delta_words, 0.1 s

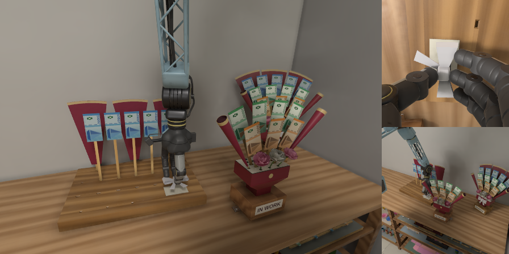R -40 397 624, 0 100 -1, -29 0 96, 14, tips 0 -22 175, 30 20 178, 0 15 178, -30 24 177. Base. Camera 490, 1 33 94, 100 -3 0

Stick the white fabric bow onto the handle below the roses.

R near 7 tipaway 1 close 14t500504499i500499500m500497498r500499500 B500500500
